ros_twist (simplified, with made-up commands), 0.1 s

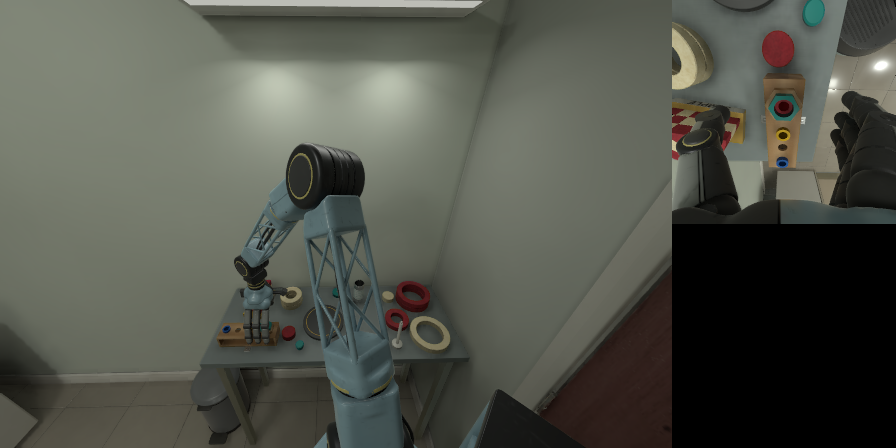R 619 -84 980, 0 0 -100, -70 71 0, 147, tips 0 -87 176, 30 84 178, 0 83 178, -30 84 178. Camera 5 139 1722, 62 -62 -48, -71 -71 0

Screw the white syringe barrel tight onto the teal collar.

twist: {linear: {x: -0.059, y: -0.179, z: 0.057}, angular: {x: 0.02, y: 0.03, z: -0.22}}
gripper: {position: 0.128}
thumb: {thumb_x: 0.000, thumb_y: 0.024, thumb_z: 0.002}
index: {index_x: 0.000, index_y: -0.036, index_z: 0.002}
middle: {middle_x: 0.000, middle_y: -0.033, middle_z: 0.001}
ring: {ring_x: 0.000, ring_y: -0.036, ring_z: 0.002}
